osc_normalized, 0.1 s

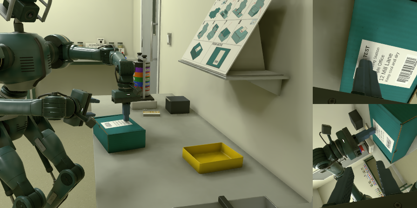R 562 -184 187, -7 97 -25, -20 -26 -94, 40. L 571 24 92, 0 0 -100, -65 -76 0, 0. Base. Camera 1160 -990 464, -39 88 -26, 91 41 2

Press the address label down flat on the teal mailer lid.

[0.001, -0.001, 0.002, 0.000, 0.000, 0.000, 0.28, 0.001, -0.002, -0.015, 0.000, 0.000, 0.000, 1.00, 0.000, 0.000, 0.000]
